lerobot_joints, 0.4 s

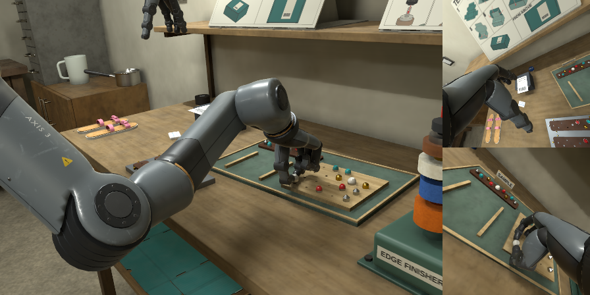R joints 7 41 -3 98 28 -66 24, 587 -439 21, 1 0 -100, 98 -22 1, 4, tips 17 31 107, 25 58 109, 6 44 65, -13 41 57. L joints 103 30 -70 68 -109 82 -120, 619 -94 323, 0 0 -100, -100 0 0, 96, tips 17 13 122, 29 -106 123, 6 -107 125, -18 -107 121. Torso joints 649. Camera -114 -773 392, 75 56 -35, 57 -82 -8
{"right_j1.pos": 7.1, "right_j2.pos": 41.3, "right_j3.pos": -3.3, "right_j4.pos": 97.9, "right_j5.pos": 27.5, "right_j6.pos": -66.0, "right_j7.pos": 24.4, "right_grip.pos": 4, "right_thumb_x.pos": 17.4, "right_thumb_y.pos": 30.6, "right_thumb_z.pos": 107.0, "right_index_x.pos": 24.9, "right_index_y.pos": 57.9, "right_index_z.pos": 108.8, "right_middle_x.pos": 5.6, "right_middle_y.pos": 44.1, "right_middle_z.pos": 65.0, "right_ring_x.pos": -13.4, "right_ring_y.pos": 41.4, "right_ring_z.pos": 57.5, "left_j1.pos": 103.1, "left_j2.pos": 30.4, "left_j3.pos": -70.3, "left_j4.pos": 68.0, "left_j5.pos": -108.8, "left_j6.pos": 82.0, "left_j7.pos": -120.0, "left_grip.pos": 100, "left_thumb_x.pos": 16.8, "left_thumb_y.pos": 12.6, "left_thumb_z.pos": 122.0, "left_index_x.pos": 29.1, "left_index_y.pos": -106.0, "left_index_z.pos": 123.5, "left_middle_x.pos": 5.6, "left_middle_y.pos": -106.9, "left_middle_z.pos": 124.6, "left_ring_x.pos": -18.0, "left_ring_y.pos": -107.0, "left_ring_z.pos": 121.0, "t1.pos": 649.3}

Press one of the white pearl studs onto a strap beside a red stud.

{"right_j1.pos": 7.2, "right_j2.pos": 40.3, "right_j3.pos": -4.5, "right_j4.pos": 104.5, "right_j5.pos": 24.7, "right_j6.pos": -71.7, "right_j7.pos": 28.8, "right_grip.pos": 0, "right_thumb_x.pos": 18.4, "right_thumb_y.pos": 36.3, "right_thumb_z.pos": 104.9, "right_index_x.pos": 24.9, "right_index_y.pos": 51.4, "right_index_z.pos": 105.7, "right_middle_x.pos": 5.6, "right_middle_y.pos": 45.1, "right_middle_z.pos": 63.2, "right_ring_x.pos": -13.3, "right_ring_y.pos": 41.5, "right_ring_z.pos": 57.2, "left_j1.pos": 103.0, "left_j2.pos": 30.6, "left_j3.pos": -70.3, "left_j4.pos": 68.1, "left_j5.pos": -108.8, "left_j6.pos": 82.0, "left_j7.pos": -120.0, "left_grip.pos": 100, "left_thumb_x.pos": 16.8, "left_thumb_y.pos": 12.6, "left_thumb_z.pos": 122.0, "left_index_x.pos": 29.1, "left_index_y.pos": -106.0, "left_index_z.pos": 123.5, "left_middle_x.pos": 5.6, "left_middle_y.pos": -106.9, "left_middle_z.pos": 124.6, "left_ring_x.pos": -18.0, "left_ring_y.pos": -107.0, "left_ring_z.pos": 121.0, "t1.pos": 649.2}
